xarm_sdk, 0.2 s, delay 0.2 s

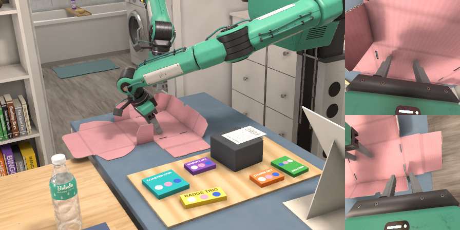R 585 -114 116, 18 2 -98, 1 -100 -1, 34. L 663 38 18, -40 0 -92, 2 -100 0, 56. Base. Camera 1188 1377 676, -37 -84 -39, -90 42 -5
right.set_servo_cartesian([585.0, -113.9, 116.0, -179.1, -10.2, 0.4])
right.set_gripper_position(263)
left.set_servo_cartesian([663.0, 38.0, 17.6, -179.9, 23.7, 1.0])
left.set_gripper_position(434)
base.move(0.0, 0.0, 0.0)

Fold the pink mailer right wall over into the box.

right.set_servo_cartesian([678.7, -127.7, 113.9, -178.3, 1.8, 0.7])
right.set_gripper_position(341)
left.set_servo_cartesian([660.7, 39.3, 5.2, -179.9, 0.5, 0.9])
base.move(-0.2, -0.1, -0.1)
